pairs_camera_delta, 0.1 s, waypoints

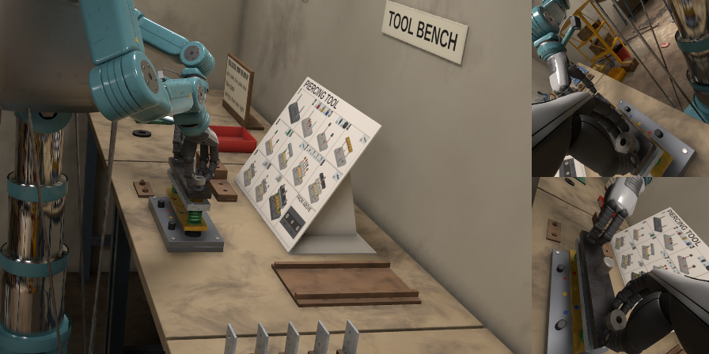R -144 3 1725, -12 95 30, 48 -21 85, 32, tips 16 23 124, 24 69 125, 7 70 125. L -196 -62 1895, -13 94 32, -5 -33 94, 31, tips 15 -23 124, 24 -69 125, 7 -69 125. Base. Camera 1520, 12 -94 -31

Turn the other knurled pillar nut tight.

R: position x=+1 y=+0 z=+0 rotation rx=+3.3 ry=-23.5 rz=-7.1 grip=+1 thumb thumb_x=+0 thumb_y=+0 thumb_z=+0 index index_x=+0 index_y=+0 index_z=+0 middle middle_x=+0 middle_y=+1 middle_z=+0 | L: position x=+0 y=+0 z=-2 rotation rx=+2.6 ry=-24.2 rz=-8.2 grip=+1 thumb thumb_x=+0 thumb_y=-1 thumb_z=+0 index index_x=+0 index_y=-1 index_z=+0 middle middle_x=+0 middle_y=-1 middle_z=+0 | base forward=+0 left=+0 turn_left=+0.0
